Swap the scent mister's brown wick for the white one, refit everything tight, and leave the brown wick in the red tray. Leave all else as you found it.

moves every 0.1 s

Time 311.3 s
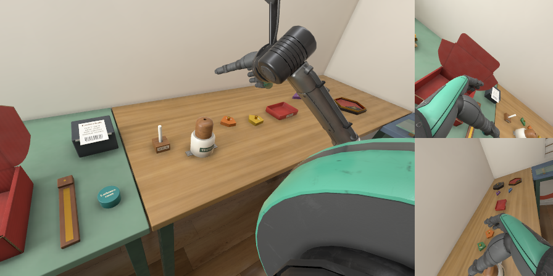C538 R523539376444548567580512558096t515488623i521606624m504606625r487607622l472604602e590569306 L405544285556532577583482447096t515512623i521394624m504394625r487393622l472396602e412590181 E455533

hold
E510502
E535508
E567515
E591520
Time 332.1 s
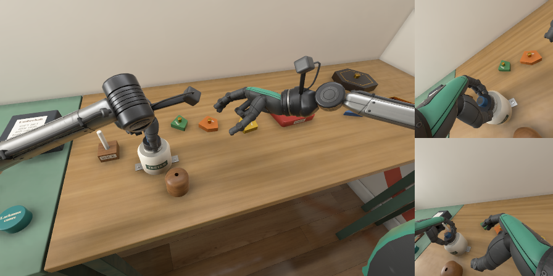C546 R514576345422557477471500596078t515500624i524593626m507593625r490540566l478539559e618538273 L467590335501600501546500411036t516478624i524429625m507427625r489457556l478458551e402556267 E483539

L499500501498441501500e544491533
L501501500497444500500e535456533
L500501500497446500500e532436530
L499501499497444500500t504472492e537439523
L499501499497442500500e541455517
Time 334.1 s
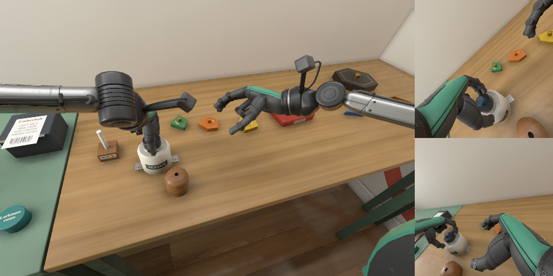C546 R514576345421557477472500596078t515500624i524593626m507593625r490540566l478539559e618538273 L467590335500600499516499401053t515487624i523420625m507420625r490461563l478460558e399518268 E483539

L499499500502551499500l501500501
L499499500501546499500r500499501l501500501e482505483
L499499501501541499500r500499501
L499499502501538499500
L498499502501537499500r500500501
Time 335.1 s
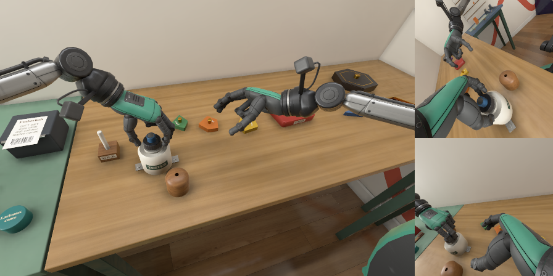C546 R514576345422557477472500596078t515500624i524593626m507593625r490540566l478539559e618539273 L466590335500600499401500488052t515487624i523420625m507420625r490460566l479461560e395540266 E483539

L500500501501560500500
L500500501501554500500t500496500i500504500m500504500
L500500500501536500500t500491500i500509500m500509500e533494521
L500499500501517501500t500488500i500512500m500512500
L499499500500506502500t500496499i500501500m499501500
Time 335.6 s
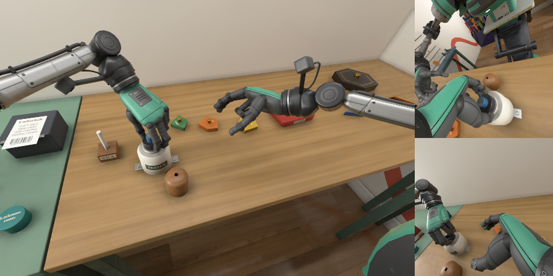C546 R514576345422557477472500596078t515500624i524593626m507593625r490540566l478539559e618538273 L466590335501600500421501561039t515481625i524428625m507427626r490460566l479461560e413541278 E483539

Lt501487497i500502499m499503498r500499498l500500498
L499500500500496501500t502476494i499507498m499509496r500500497
L500499500500486500500t502474493i499511498m500512496r500500497l501500497
L501499499500466500500t502473492i498514497m500515496r500500497
L501498499500449501500t502473492r500500497l501500497e455500471
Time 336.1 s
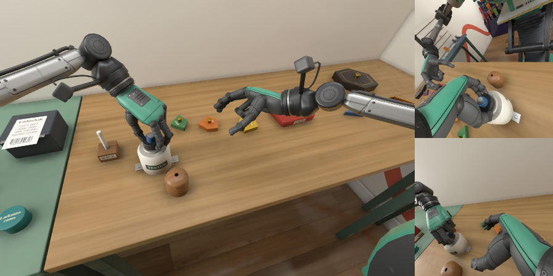C546 R514576345421557477472500596078t515500624i524593626m507593625r490540566l478539559e618538272 L466590335500600500409500541036t516479624i524428625m506427625r490460563l479461557e407541274 E483539

L500498499500442500500r500500497
L500498499500443499500t502472492r500500497l500500498
L501498499500448499500r500500497l500500498e472484474
L501498500499453499500
L502498500499456499500r499499498l500499498
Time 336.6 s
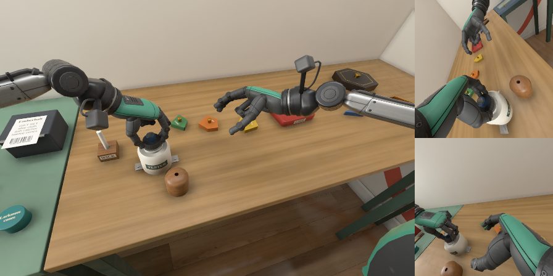C546 R514576345422557477471500596078t515500624i524593626m507593625r490540566l478539559e618538273 L466590334500600499415499447036t515479624i523428625m506427625r491460558l479461553e390536260 E483539

L502498499500457500500
L501499499500458501500e500493500
L501499500499455501500r500499499l500499499
L501499500499451500500
L501500500499447501500
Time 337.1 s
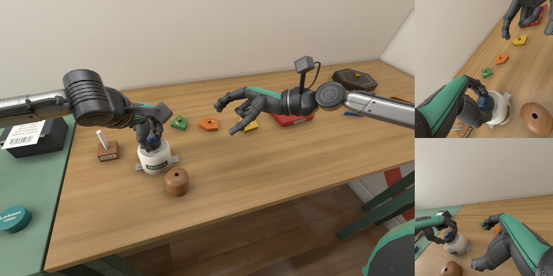C546 R514576345422557477472500596078t515500624i524593626m507593625r490540566l478539559e618538273 L467590335501600500491500400036t514478624i523428625m506427625r490459556l478459551e391533262 E483539

L501500500499443501500m500515495r500498499e532499531
L500500501498441501500
L500500501498440501500e545503533
L500501500498440502500e548502530
L500501500497440502500e552487527
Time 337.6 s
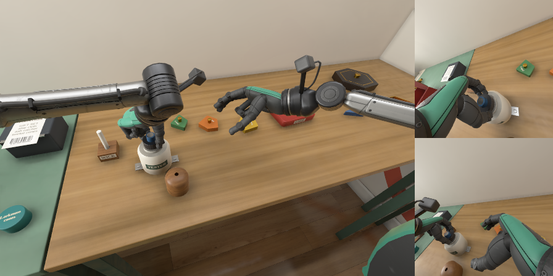C546 R514576345422557477472500596078t515500624i524593626m507593625r490540566l478539559e618538273 L467589335501600501583500444036t515478624i523428625m505427625r490457556l478459551e410533277 E483539

L500501499497440501500e551472521
L500501499498439501500e552470516
L500501499498449501500e542481510
L501501499498468500500e525493505
L501501499499485500500t501484497i499507499m500508498
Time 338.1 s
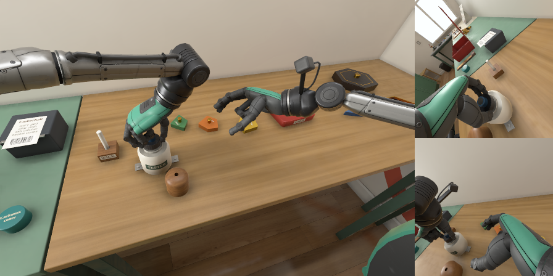C546 R514576345422557477472500596078t515500624i524593626m507593625r490540566l478539559e618538273 L466589336500600501597500524036t515479624i524428625m505427625r490457556l478459551e431523284 E483539

L501501499499495500500t500499500i500501500m500501500
Lt500501500i500499500m500499500
L501501500t500501500i500498500m500499500
Lt500501500i500498500m500498500
L500500500500499500500t500502500i500498500m500498500
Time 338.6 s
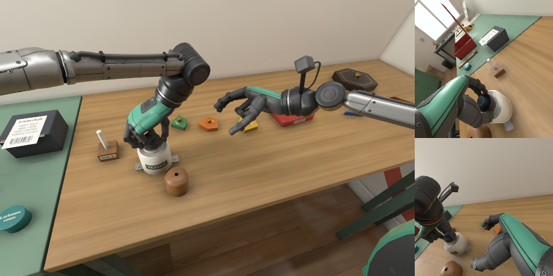C546 R514576345422557477472500596078t515500624i524593626m507593625r490540566l478539559e618538273 L466589335500600500596500526041t516481625i524425625m505425625r490457556l478459551e433523284 E483539

Lt500507500i499493500m500493500r500501502l500501502
L500500500500500500500m501493500r500502506l500501503
Lt499504500i500497500m501497500r500501505
L500499499500502500500r500501503l501501505
L499498499500506500500r500500502
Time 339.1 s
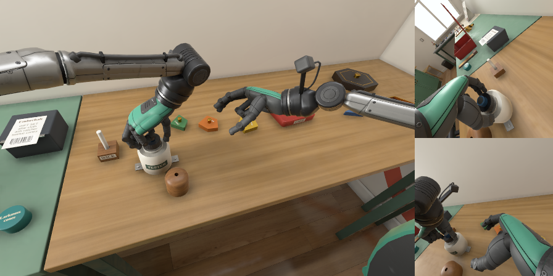C546 R514576345422557477472500596078t515500624i524593626m507593625r490540566l478539559e618538273 L466589335500600500597500525053t515487625i524419625m506419625r490459561l479460556e432523284 E483539

L498498500500518500500r500500502l501501504e490489496
L499499500501538499500r500500502l500500502
L500499500501553499500r500500502e470479488
L501499499501558500500r500500502l500500501
L501499499501559500500e461482480
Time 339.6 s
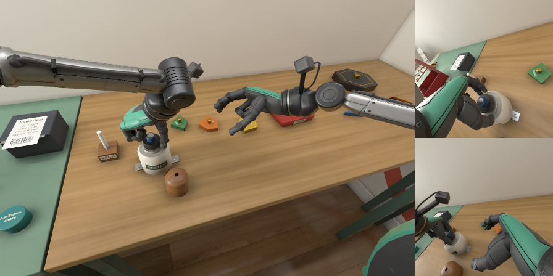C546 R514576345421557477471500596078t515500624i524593626m507593625r490540566l478539559e618538273 L466589336500600500585500447053t515487625i524419625m506419625r490459565l479461559e421515280 E483539

L501499499501559500500r500501501
L501499499501559500500r500501501e457493474
L501499498501560499500
L500498499501557499500e460502471
L499498499502551499500e471502476
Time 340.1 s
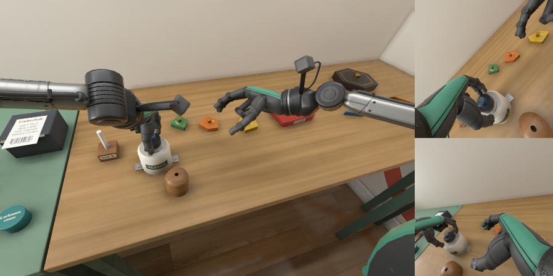C546 R514576345422557477472500596078t515500624i524593626m507593625r490540566l478539559e618538273 L467589335499600499495499400053t515487625i524419625m506419625r490460566l479461560e399512266 E483539

Re500500500 L499499500501547499500e481498481
L499499500501542499500
L499499502501537498500
L499499502501534499500
L498499502501535500500e490539500
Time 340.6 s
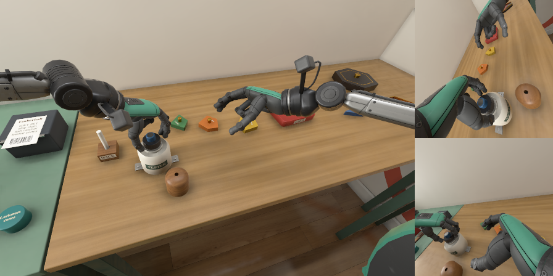C546 R514576345422557477472500596078t515500624i524593626m507593625r490540566l478539559e618538273 L467589335500600500434500425053t515487625i524419625m506419625r490460566l479461560e392516260 E483539

L498500501501538500500e493553503
L497501500501540500500e502555507
L497500501501545500500e514543515
L498501500500553500500
L500501500501558500500
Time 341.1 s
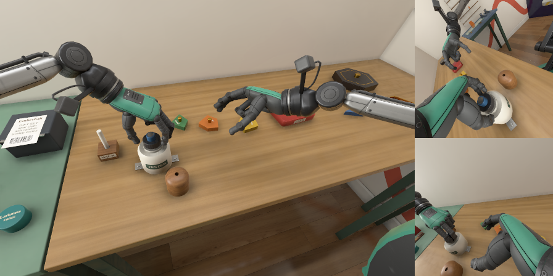C546 R514576345422557477472500596078t515500624i524593626m507593625r490540566l478539559e618538273 L466589334500600499400500495053t515487625i524420625m506419625r490460566l479461560e396539267 E483539

L501500501501560500500e548502534
L501500500501549500500t500494499i500506500m500505500
L501499500501530501500t500489499i500511500m500511500
L499499500501513501500t500488500i500512500m500511500
L499499500500505501500t500499500i500499500m500499500
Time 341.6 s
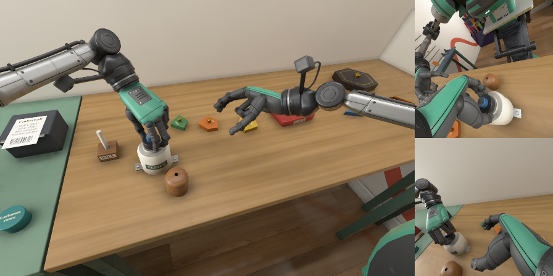C546 R514576345421557477472500596078t515500624i524593626m507593625r490540566l478539559e618538273 L466589335501600500421501562039t515481625i524428626m506427626r490460566l479461560e413540278 E483539

L499500500500500501500t501494499i499500499m500499499r500500498l500500498
L499500500500495501500t501489498i499503499m500503498r500500497
L500499500500480501500t501488498i499505499l501500497
L500499500500459501500t501487498i499508499m500508499r500500497e462500477
L500499499500446500500r500500497l501499497
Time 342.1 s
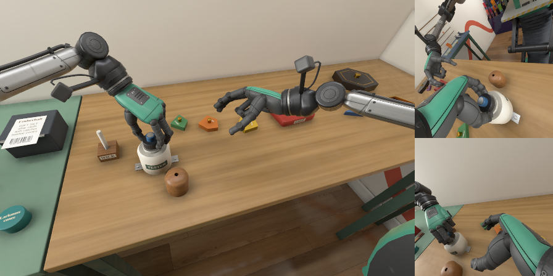C546 R514576345421557477472500596078t515500624i524593626m507593625r490540566l478539559e618538273 L466589335499600500403499526038t515479624i523426625m507426625r490460562l479461556e405540274 E483539

L500498499500441499500r500500497e456492466
L500498500500443499500r500500497l500500498
L501499500500450499500r500499497l500500498
L501499500500455499500
L501498500500456499500e492478491
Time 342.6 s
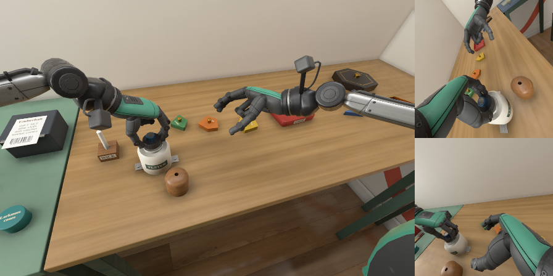C546 R514576345421557477471500596078t515500624i524593626m507593625r490540566l478539559e618538273 L466589335499600500418499443038t515479624i523427625m507426625r491459558l479460553e389534260 E483539

L501499500499457499500t501486497r499499498l500499498e497485496
L501499500499457499500
L501499500499454500500
L500500501499450500500t502487497i500507499r500498499l500499499
L500500501499445500500e524498525
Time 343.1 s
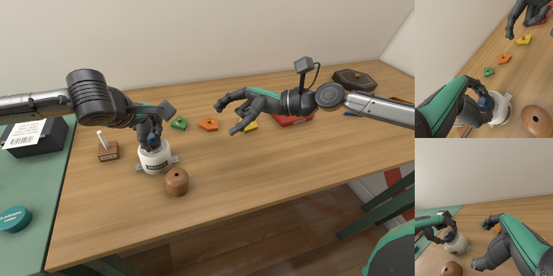C546 R514576345422557477471500596078t515500624i524593626m507593625r490540566l478539559e618539273 L466589335501600500496500400038t515479624i524427625m507426625r490458556l478458551e391530263 E483539

L500500501498442501500
L500500501498440501500
L499500501498439501500e545505532
L499501501498439501500e547503528
L499501500498440501500e549493524
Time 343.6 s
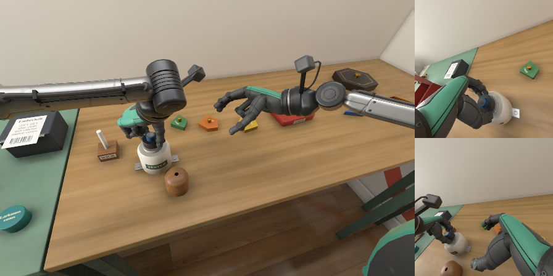C546 R514576345422557477472500596078t515500624i524593626m507593625r490540566l478539559e618538273 L466588336501600501581500441038t514481624i524428625m507428625r490457555l478458551e412531278 E483539

L500501499497440501500e549479518
L499502499497440500500t503484497i499505499m499505499e550472514
L500501499498454500500e537481508
L500500500499474500500t502486498i499504499m500504499
L500500500499489499500t501494499i500503499m500502499
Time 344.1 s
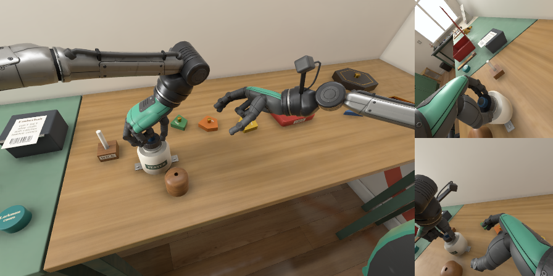C546 R514576345421557477472500596078t515500624i524593626m507593625r490540566l478539559e618538273 L466588336499600501597500523038t515480624i524428625m506427625r490457555l478458551e431522284 E483539

L499501499499496499500t500501500i500501500m501500500
L500501499499501500500t500502500i500499500
L500500500499506500500t500502500i500498500m500498500
L501500500500523500500t500502500i500498500m500498500
L501500500501544499500t500503500i500497500m500496500e476482491
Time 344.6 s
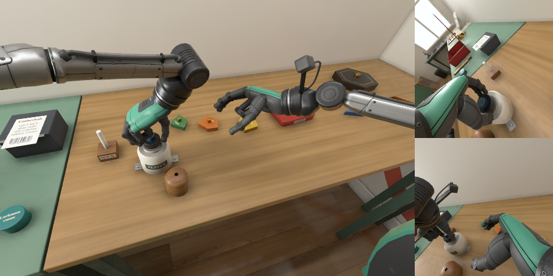C546 R514576345421557477472500596078t515500624i524593626m507593625r490540566l478539559e618538272 L466588335500600500599500512043t514483624i524426625m506425625r490457555l478458551e430521283 E483539

L501499499501557499500t500504500i500494500m500494500r500502504l500502504
L501498498501559500500r500501503l500501503e462479482
L501499498501559500500r500502506l501502505
L501499499501559499500t501500500e456489475
L501499499501560499500l500500502
